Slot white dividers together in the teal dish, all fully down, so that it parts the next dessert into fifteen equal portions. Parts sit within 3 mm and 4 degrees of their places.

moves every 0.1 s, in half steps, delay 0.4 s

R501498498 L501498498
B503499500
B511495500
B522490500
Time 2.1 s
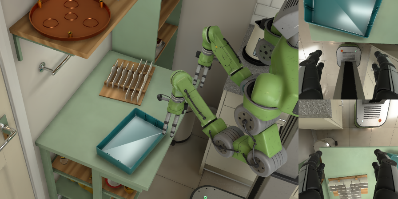C546 R596827614500600500464500407126t518426647i518574647m482574647r482426647e643791559 L556827532500600500536500593126t518574647i518426647m482426647r482574647e602785474

B534485500
B543481500
B551477500
B555475500
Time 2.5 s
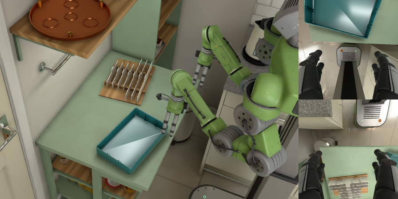C546 R593826617500600501464500407126t518426647i518574647m482574647r482426647e640791562 L553826535500600500536500593126t518574647i518426647m482426647r482574647e599785477

B557475500
B557475500
B554476500
B549478500
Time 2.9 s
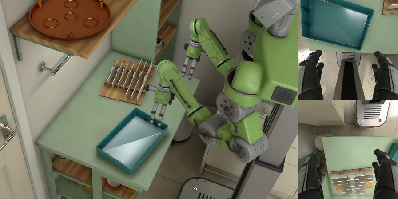C546 R577827632500600500464500407126t518426647i518574647m482574647r482426647e625791578 L537827551500600500536500593126t518574647i518426647m482426647r482574647e583785493

B542481499
B533485499
B522490500
B511496501
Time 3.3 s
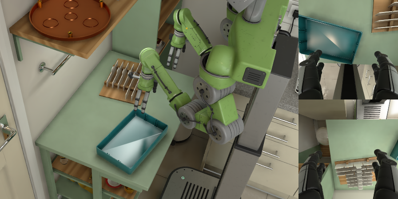C546 R560827650500600500464500407126t518426647i518574647m482574647r482426647e608791595 L520827568501600500536500593126t518574647i518426647m482426647r482574647e566785510

hold
hold
hold
hold
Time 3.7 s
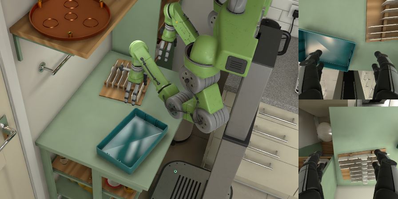C546 R552827658500600500464500407126t518426647i518574647m482574647r482426647e600791602 L512827577501600499536500593126t518574647i518426647m482426647r482574647e559785518

hold
R498502503 L498502503
hold
hold
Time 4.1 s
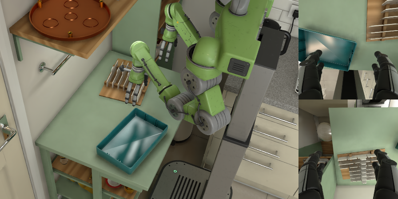C546 R553826657500600500464500407126t518426647i518574647m482574647r482426647e600791602 L513826575500600500536500593126t518574647i518426647m482426647r482574647e559785518

hold
R500502497500494500500t500504500i500496500m500496500r500504500 L493498490500496500500
R494508501500486500500t500510500i500490500m500490500r500510500 L479500484500492500500
R488514506500474500500t500512500i500489500m500489500r500511500e496498505 L460500470500484500500
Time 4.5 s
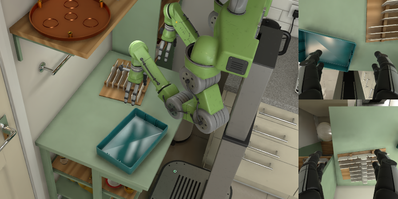C546 R552827658500600500464500407126t518426647i518574647m482574647r482426647e600791603 L512827576500600500536500593126t518574647i518426647m482426647r482574647e558785518

R485518506500466500500t500510500i500489500m500489500r500511500 L445500453500478500500
R484520505500460500500t500507500i500489500m500489500r500511500 L438498443500474500500
R485520504502460501500t500505500i500489500m500489500r500511500 L440500440500474500500
R485518504502460501500t500505500i500489500m500489500r500511500 L444498438499472502500
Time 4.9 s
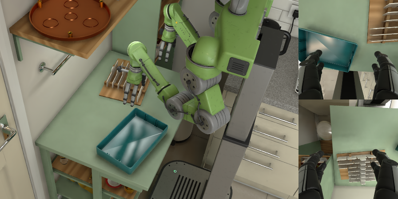C546 R551828658500600500473500404113t518435647i518565647m482565647r482435647e599791603 L508827573501600500531500595126t518574647i518426647m482426647r482574647e557785517

R485520506502460501500t500506500i500489500m500489500r500511500 L447498435499472502500
R485520506502460501500t500507500i500489500m500489500r500511500 L451500433499474502500
R485520506500462500500t500508500i500489500m500489500r500511500 L453500430500474500500
R485520506500462500500t500509500i500489500m500489500r500511500 L455500426500474500500
